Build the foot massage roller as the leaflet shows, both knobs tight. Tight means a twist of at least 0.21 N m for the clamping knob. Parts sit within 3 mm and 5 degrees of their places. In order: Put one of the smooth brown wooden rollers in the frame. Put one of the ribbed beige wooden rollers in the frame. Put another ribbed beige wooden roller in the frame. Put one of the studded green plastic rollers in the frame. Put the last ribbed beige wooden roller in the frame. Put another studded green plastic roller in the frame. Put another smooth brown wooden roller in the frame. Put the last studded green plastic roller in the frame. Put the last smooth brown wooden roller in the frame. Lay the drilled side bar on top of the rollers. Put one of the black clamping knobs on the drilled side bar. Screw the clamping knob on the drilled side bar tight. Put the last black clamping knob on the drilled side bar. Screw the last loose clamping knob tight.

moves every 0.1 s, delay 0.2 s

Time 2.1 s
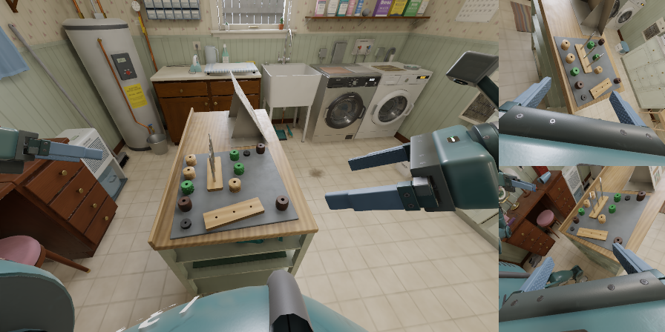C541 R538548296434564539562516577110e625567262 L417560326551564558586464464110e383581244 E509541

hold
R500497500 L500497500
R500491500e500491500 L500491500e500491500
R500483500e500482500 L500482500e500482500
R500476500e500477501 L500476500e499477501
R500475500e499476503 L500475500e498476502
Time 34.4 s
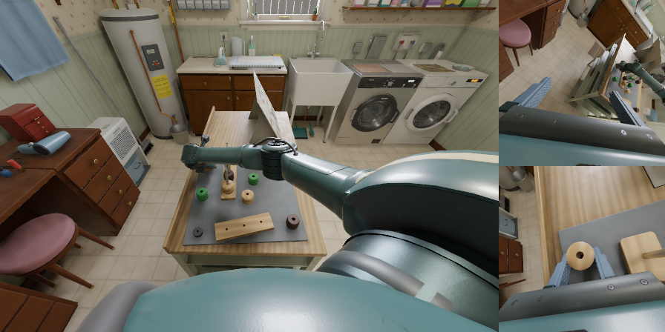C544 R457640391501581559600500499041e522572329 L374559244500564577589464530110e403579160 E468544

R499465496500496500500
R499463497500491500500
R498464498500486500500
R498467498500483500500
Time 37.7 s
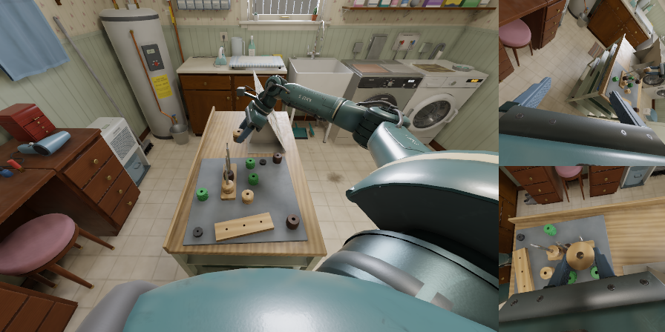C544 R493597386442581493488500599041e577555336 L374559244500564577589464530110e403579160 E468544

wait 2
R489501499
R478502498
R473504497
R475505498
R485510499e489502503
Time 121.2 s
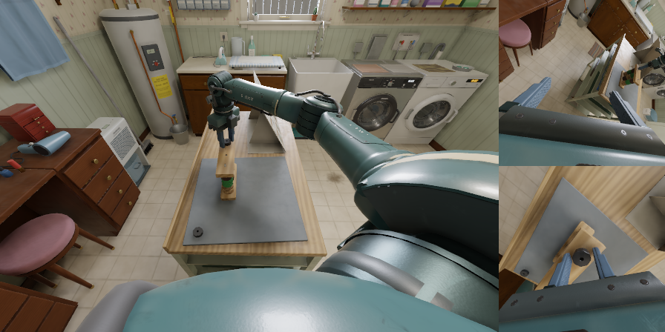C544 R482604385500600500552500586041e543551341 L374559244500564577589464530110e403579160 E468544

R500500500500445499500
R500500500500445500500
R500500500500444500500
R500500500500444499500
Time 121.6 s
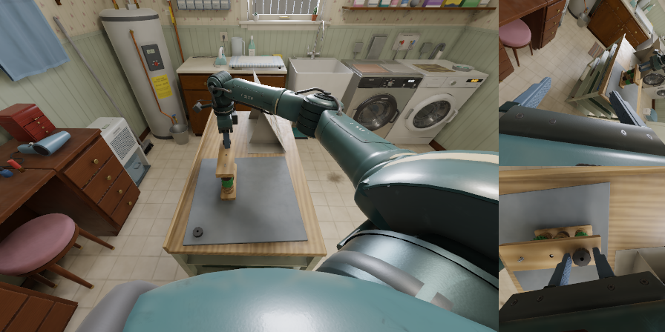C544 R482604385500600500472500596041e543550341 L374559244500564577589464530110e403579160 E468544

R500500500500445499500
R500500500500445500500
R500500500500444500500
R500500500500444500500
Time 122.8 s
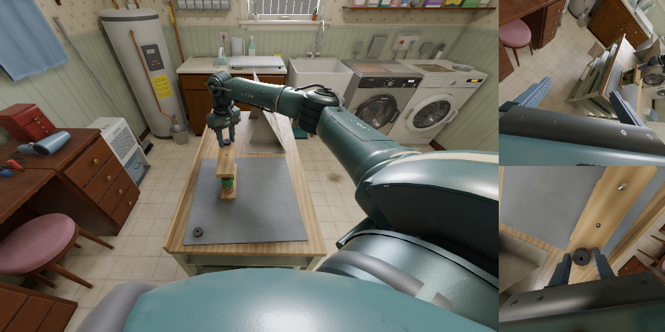C544 R482604385500600500427500431041e543547341 L374559244500564577589464530110e403579160 E468544

R500500500
hold
hold
R500500500500513500500
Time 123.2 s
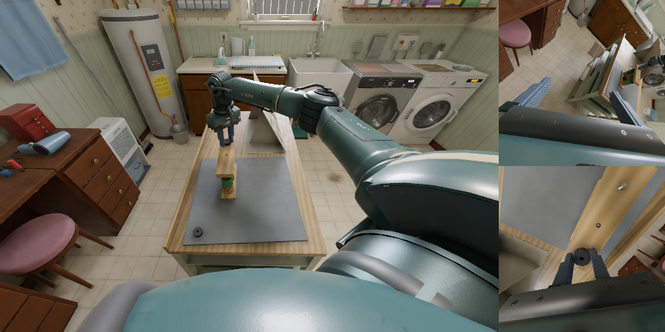C544 R482604385500600500427500431031e543547341 L374559244500564577589464530110e403579160 E468544

R500500500500535500500
R500500500500550501500
R500500500500554501500
R500500500500555501500
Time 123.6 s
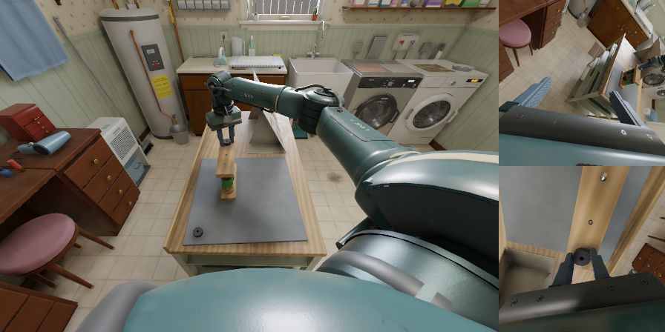C544 R482604385500600500409500459031e543548341 L374559244500564577589464530110e403579160 E468544

R500500500500556501500
R499500500500556501500
R499500500500556501500
R499500500500556501500
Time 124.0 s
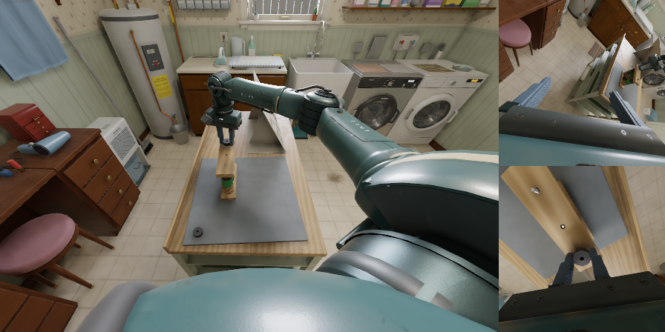C544 R482604385501600500412501548031e543548341 L374559244500564577589464530110e403579160 E468544

R499500500500555501500
R499500500500555501500
R499500500500555501500
R499500500501556501500
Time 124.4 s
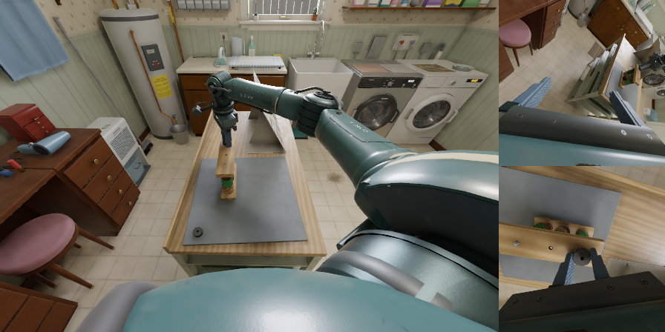C544 R482604385501600499466501594031e543549341 L374559244500564577589464530110e403579160 E468544

R499500500501556501500
R500500500500556501500
R500500500500555501500e499507500
R500500501500555500500
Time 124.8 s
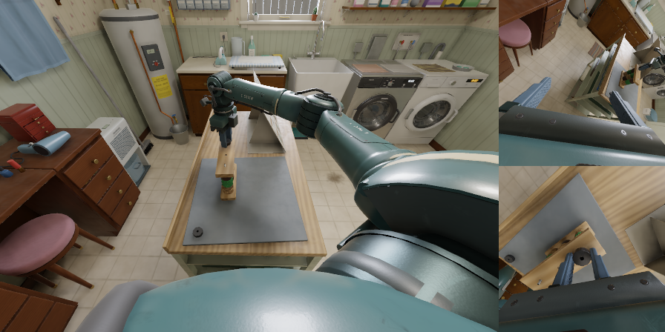C544 R482604385500600500546500589031e543550341 L374559244500564577589464530110e403579160 E468544

R499500501500556500500
R500500501500556500500
R500500501500556501500
R500500501500556501500
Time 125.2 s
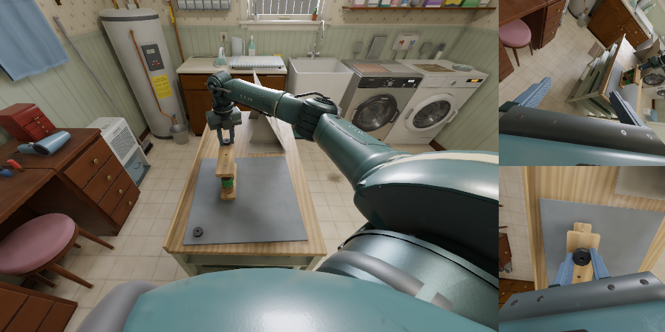C544 R482603385500600500598500517031e542552340 L374559244500564577589464530110e403579160 E468544

R500500501500555501500
R500500501500556500500
R500500501500556500500
R500500500500556501500
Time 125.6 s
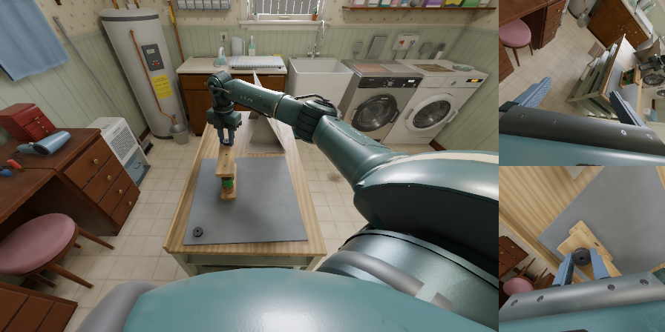C544 R482603385500600500585500448031e542553340 L374559244500564577589464530110e403579160 E468544

R500500500500555501500
R500500500500555500500
R500500500500556500500
R500500500500544500500
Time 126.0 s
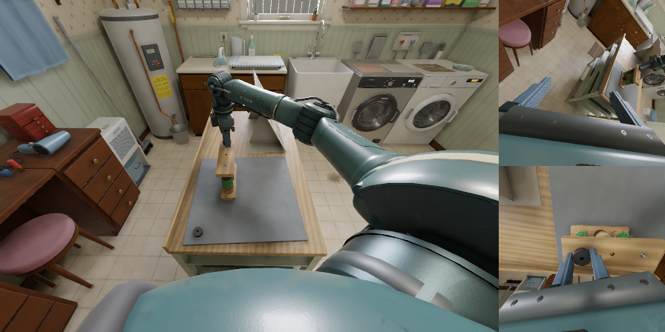C544 R482603385500600499520499402031e542554340 L374559244500564577589464530110e403579160 E468544

R500500500501521500500
hold
R500500500500501500500
hold
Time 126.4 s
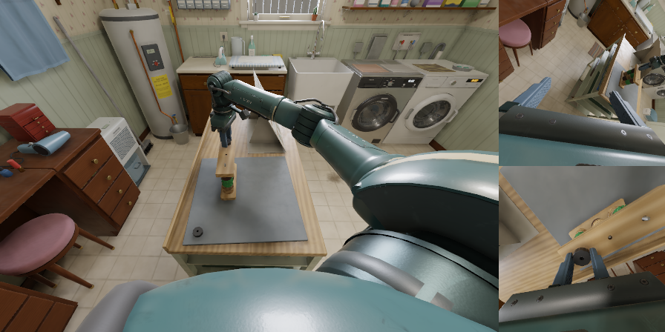C544 R482603385500600500471500404031e542555340 L374559244500564577589464530110e403579160 E468544

hold
R500500500500500500510
hold
hold
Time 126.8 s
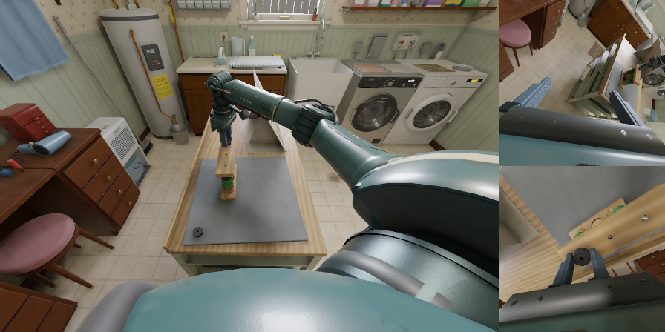C544 R482603385500600500470500405030e542555340 L374559244500564577589464530110e403579160 E468544

hold
R500500500500487500500
R500500500500465500500
R500500500500450500500
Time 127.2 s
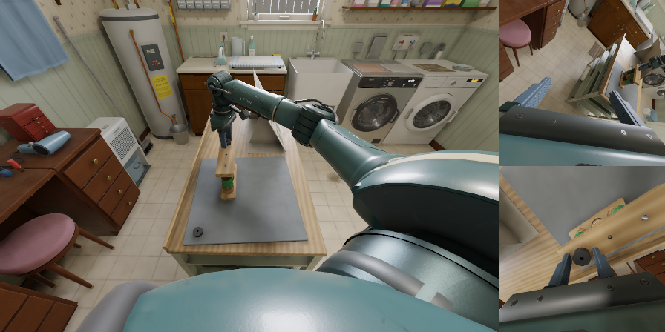C544 R482604385500600500477500403040e542555340 L374559244500564577589464530110e403579160 E468544

R500500500500446500500
R500500500500445500500
R501500500501445500500
R500500500501444500500
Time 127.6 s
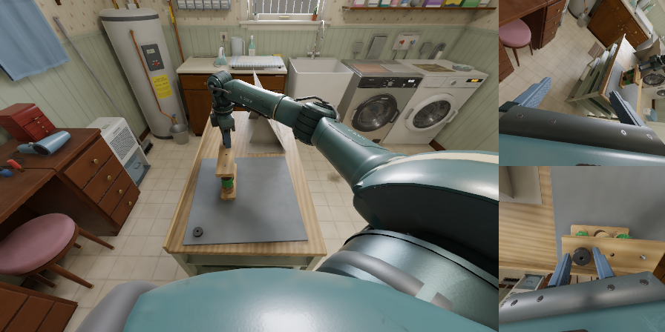C544 R482604385500600500551500414041e542554340 L374559244500564577589464530110e403579160 E468544

R500500500500444499500
R500500500500445499500
R500500500500445500500
R500500500500444500500
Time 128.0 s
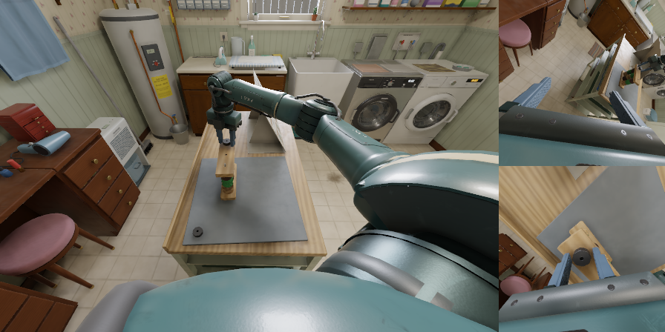C544 R482604385500600500598500479041e543552340 L374559244500564577589464530110e403579160 E468544

R500500501500444500500
R500500500500445499500
R499500500500445500500
R499500500500444500500
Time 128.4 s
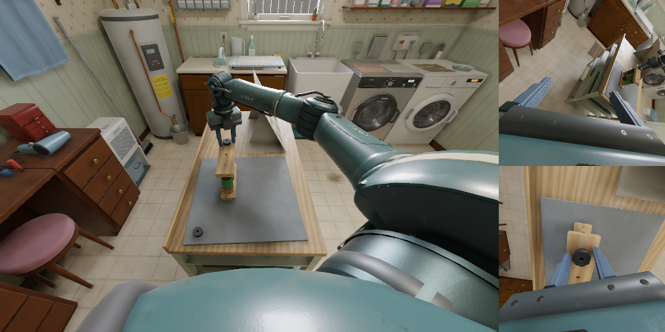C544 R482604385500600500582500558041e543551341 L374559244500564577589464530110e403579160 E468544

R500500500501444500500
R500500500501444500500
R501500500500445499500
R501500500500445499500
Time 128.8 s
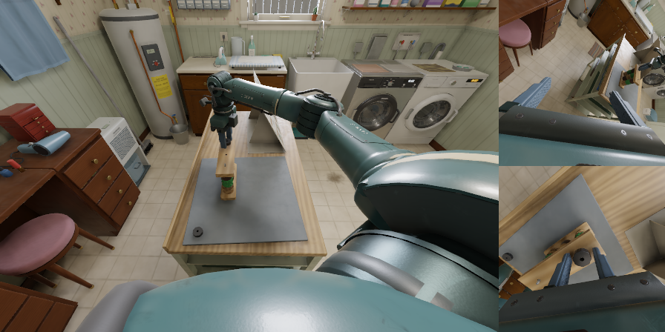C544 R482604385500600500523500597041e543550341 L374559244500564577589464530110e403579160 E468544

R500500500500445500500
R500500500500444500500
R500499500500444499500
R500500500500444499500
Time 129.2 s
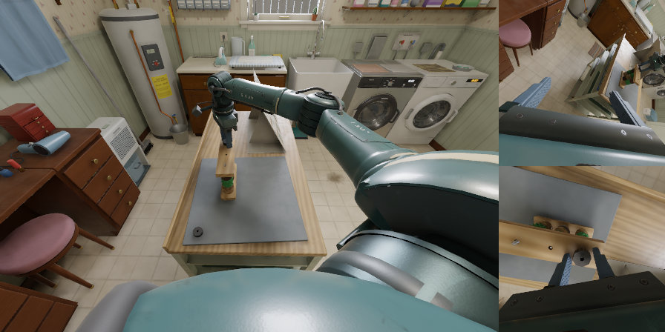C544 R482604385500600500436500577041e543549341 L374559244500564577589464530110e403579160 E468544

R500500500500445500500
R500500500500445500500
R500500500500445499500
R500500500500445499500
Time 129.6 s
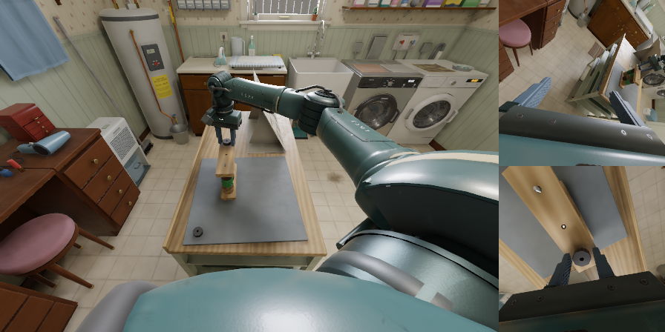C544 R482603385500600500401500516041e543548341 L374559244500564577589464530110e403579160 E468544

R500500500500444500500
R500500500500456500500
R500500500500479500500
R500500500500495500500
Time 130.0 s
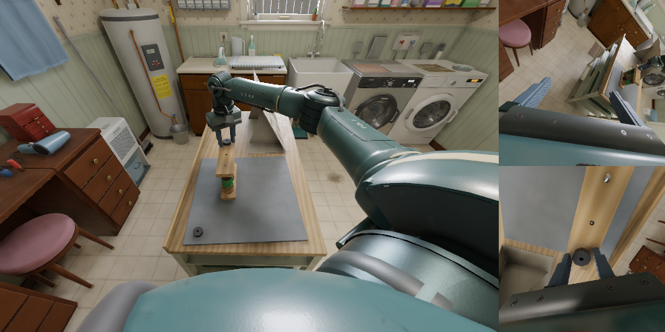C544 R482604385500600500420500440040e543547341 L374559244500564577589464530110e403579160 E468544

hold
hold
R500500500500500500486
hold
hold
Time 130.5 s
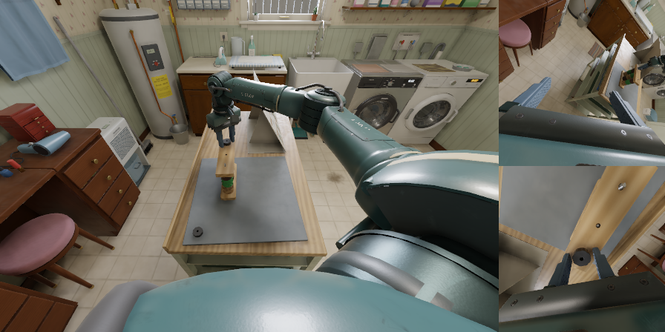C544 R482604385500600500427500432040e543547341 L374559244500564577589464530110e403579160 E468544

hold
R500500500500512500500
R500500500500534500495
R500500500500550500500
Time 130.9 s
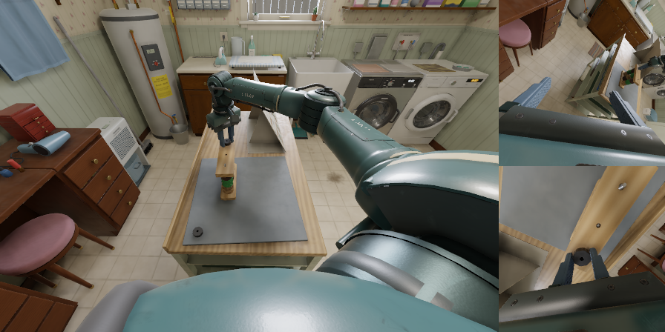C544 R482604385500600500423500437031e544547341 L374559244500564577589464530110e403579160 E468544

R500500500500555500500
R500500500500555501500
R500500500500556501500
R500500500500556501500
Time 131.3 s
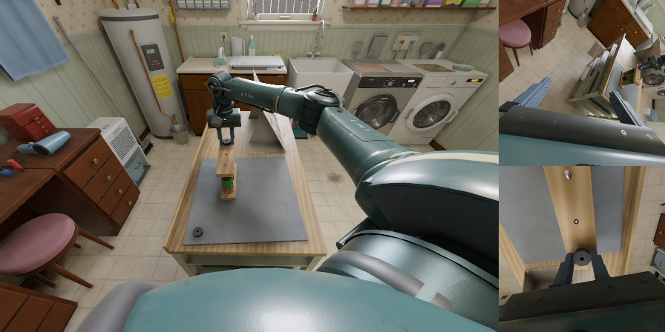C544 R482604385500600500400500509031e543548341 L374559244500564577589464530110e403579160 E468544

R499500500500556501500
R499500500500555501500
R500500500500555501500
R500500500500556501500
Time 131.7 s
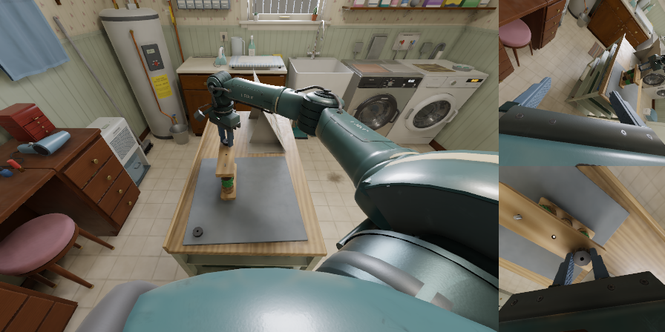C544 R482604385501600500439501579031e543549341 L374559244500564577589464530110e403579160 E468544

R500500500500556501500
R500500500500555501500
R500500500501556501500
R500500500501556500500
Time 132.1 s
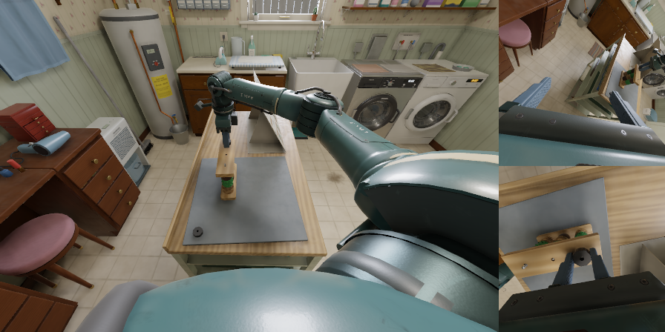C544 R482604385500600499516501599031e543550341 L374559244500564577589464530110e403579160 E468544

R500500500500556500500
R500500500500556500500
R500500500500555500500e498506499
R500500500500555501500
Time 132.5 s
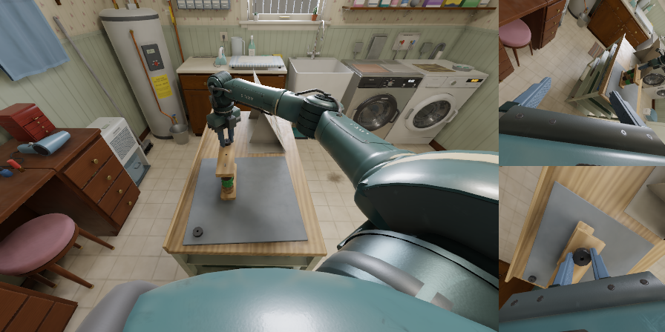C544 R482604385500600500578500563031e543550341 L374559244500564577589464530110e403579160 E468544

R500500500500556501500
R500500500500556501500
R499500500500556501500
R499500500500556501500
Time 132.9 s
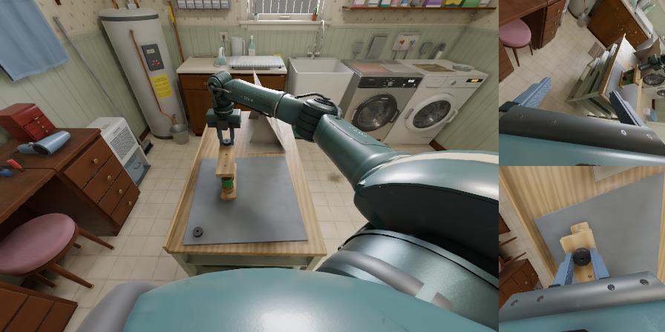C544 R482604385500600500599500486031e543552340 L374559244500564577589464530110e403579160 E468544

R500500500500555501500
R500500500500555501500
R500500500500556501500
R500500500500556501500
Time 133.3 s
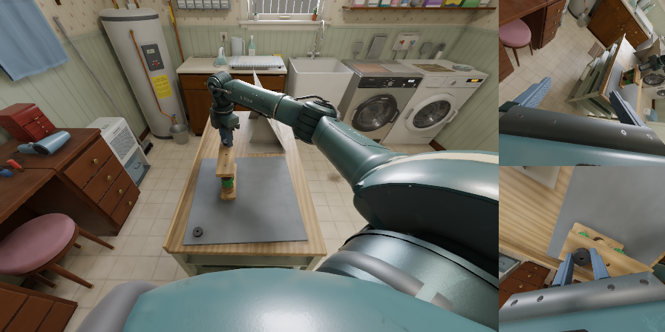C544 R482604385500600500549500413031e542554340 L374559244500564577589464530110e403579160 E468544

R500500500500556501500
R500500500500543500500
R500500500500521500500
hold
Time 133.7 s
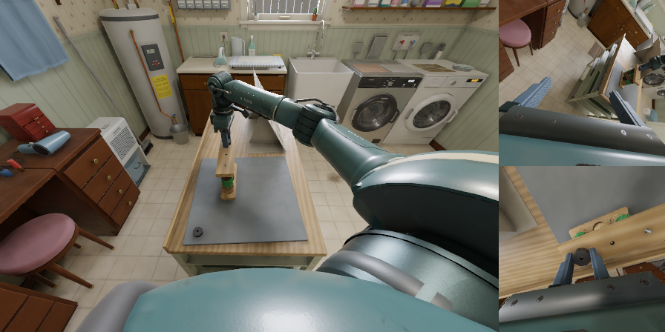C544 R482604385500600500480500402031e542555340 L374559244500564577589464530110e403579160 E468544

hold
R500500500500500500510
hold
hold
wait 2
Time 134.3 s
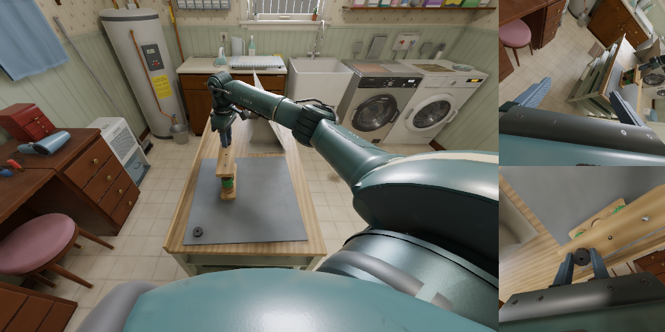C544 R482604385500600500470500404030e542555340 L374559244500564577589464530110e403579160 E468544

hold
R500500500500496500500
R500500500500477500500
R500500500500457500500
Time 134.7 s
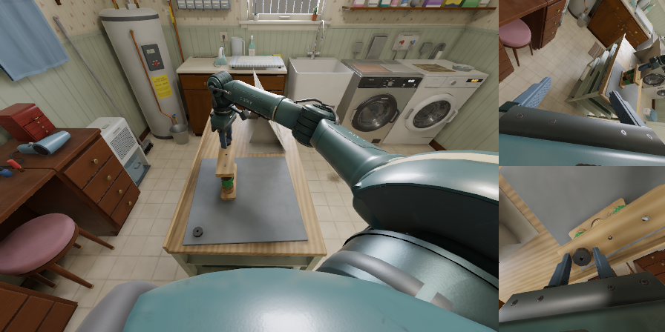C544 R482604385500600500471500404040e542555340 L374559244500564577589464530110e403579160 E468544

R500500500501447500500
R500500500500445500500
R500500500500444499500
R500500500500444499500
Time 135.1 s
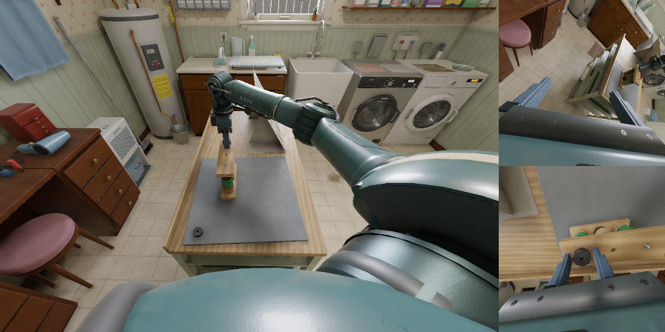C544 R482604385500600500533500405041e542554340 L374559244500564577589464530110e403579160 E468544

R500500500500445500500
R500500501500445500500
R500500500500444500500
R499500500500444500500
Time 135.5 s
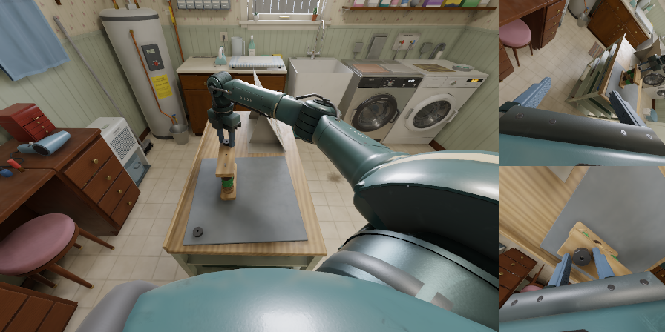C544 R482604385500600500591500459041e542552340 L374559244500564577589464530110e403579160 E468544

R500500500501444500500
R500500500501444500500
R500499500500445500500
R500500500500445499500
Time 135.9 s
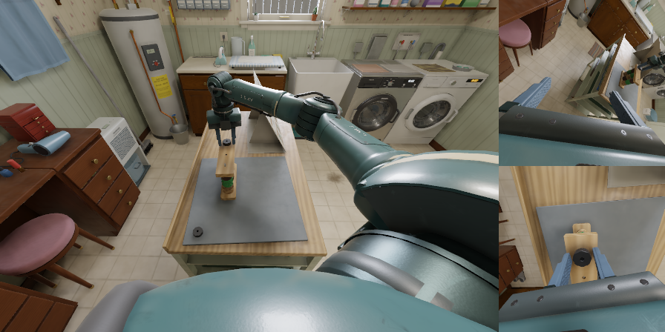C544 R482604385500600500595500530041e543551341 L374559244500564577589464530110e403579160 E468544

R500500500500445499500
R500500500500444500500
R500500500500444500500
R500500500500445500500
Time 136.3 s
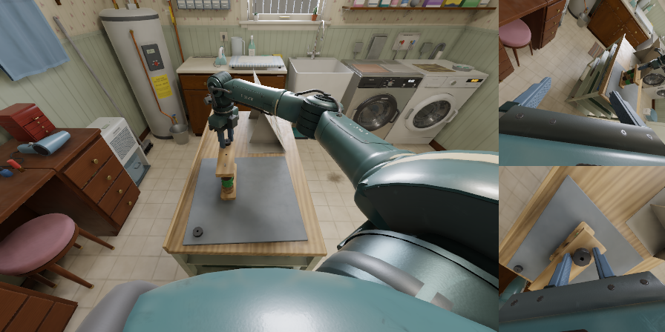C544 R482604385500600500533500594041e543550341 L374559244500564577589464530110e403579160 E468544

R500500500500445499500
R500500500500445499500
R500500500500444500500
R500500500500444500500
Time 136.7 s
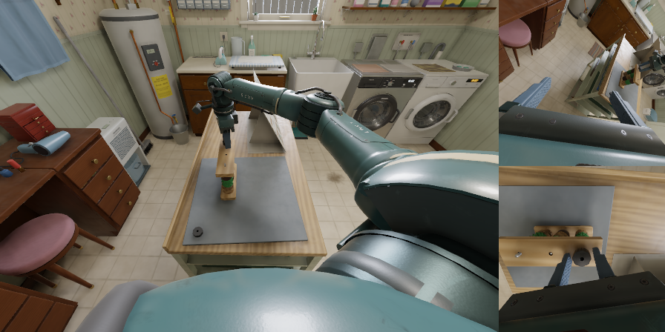C544 R482604385500600500454500589041e543549341 L374559244500564577589464530110e403579160 E468544

R500500500500444500500
R500500500500445500500
R500500500500445499500
R500500500500445499500
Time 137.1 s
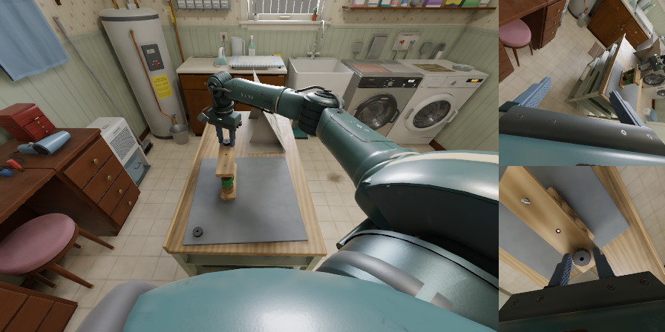C544 R482604385500600500403500525041e543548341 L374559244500564577589464530110e403579160 E468544

R500500500500444500500
R500500500500448500500
R500500500500467500500
hold
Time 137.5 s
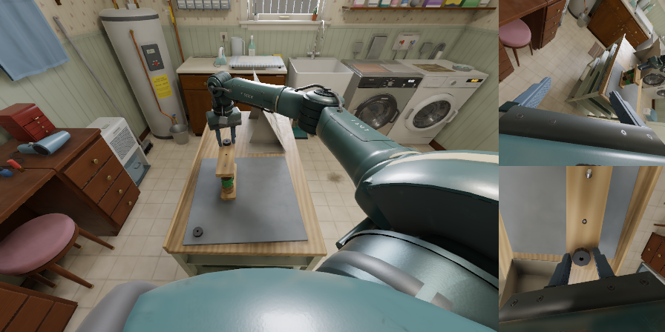C544 R482604385500600500410500456041e543548341 L374559244500564577589464530110e403579160 E468544

hold
hold
R500500500500500500485
hold
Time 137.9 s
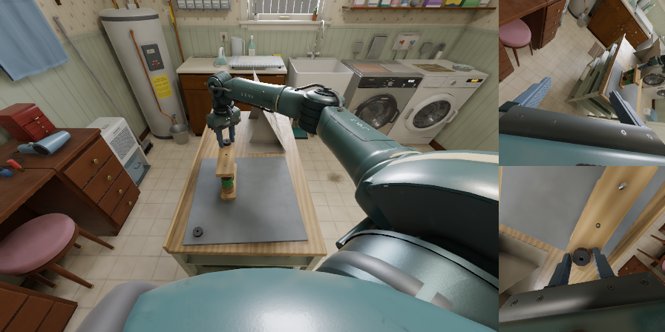C544 R482604385500600500427500432040e543547341 L374559244500564577589464530110e403579160 E468544

hold
hold
R500500500500512500500
R500500500500534500500
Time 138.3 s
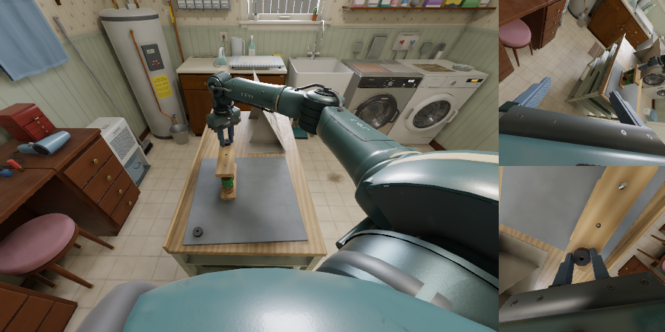C544 R482604385500600500427500432031e543547341 L374559244500564577589464530110e403579160 E468544

R500500500500550500500
R500500500500555500500
R500500500500555500500
R500500500500556500500
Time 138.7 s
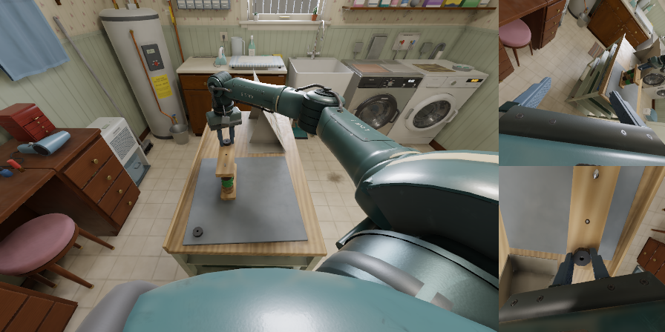C544 R482604385500600500405500468030e543548341 L374559244500564577589464530110e403579160 E468544

R500500500500556501500
R500500500500555501500
R499500500500555501500
R499500500500556501500
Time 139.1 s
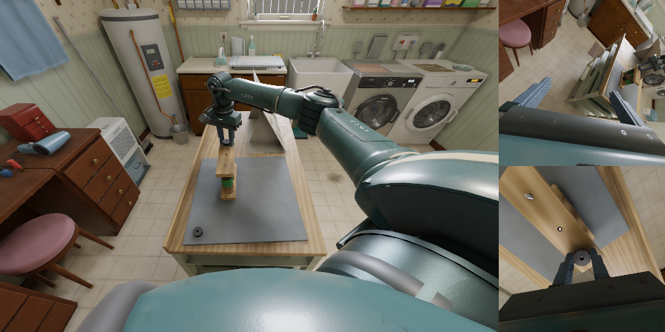C544 R482604385500600500412500548030e543548341 L374559244500564577589464530110e403579160 E468544

R499500500500556501500
R499500500500556501500
R499500500501556501500
R499500500501555501500
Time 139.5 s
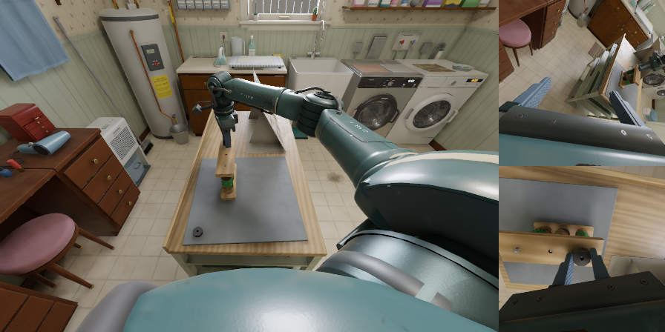C544 R482604385500600499475501597031e543549341 L374559244500564577589464530110e402579160 E468544

R500500500500555500500
R500500500500556500500
R500500500500556501500
R500500501500556501500e499507499
